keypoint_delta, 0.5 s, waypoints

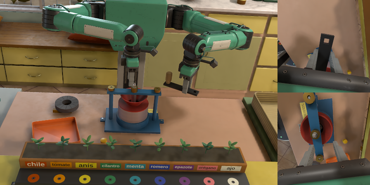R 14 761 1227, 0 100 -1, 10 -1 -99, 50. L 254 766 1192, 0 100 1, -47 0 -88, 30. Base. Camera 1791, 4 56 83, 100 -6 0

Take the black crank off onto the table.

R520514526504501501495501501 L536610491498499514504499486 B500500500
